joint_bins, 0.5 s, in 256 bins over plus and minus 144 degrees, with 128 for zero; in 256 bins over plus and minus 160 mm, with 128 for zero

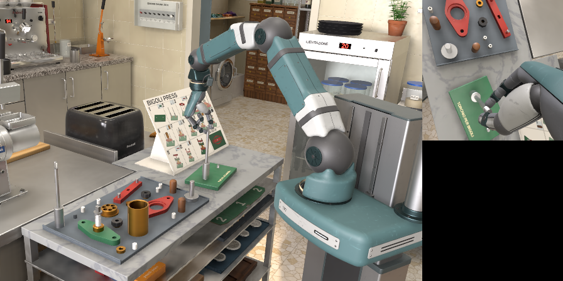R joints 84 37 78 66 -58, 94 -539 211, -54 27 -80, 72 -34 -60, 3, tips 14 33 124, 16 59 125, 7 44 65. Torso joints 708. Base. Camera 809 715 670, -48 -82 -33, -87 49 6

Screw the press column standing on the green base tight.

132 128 128 128 180 0 128 128 128 128 128 128 128 128 127 128 128 128 128
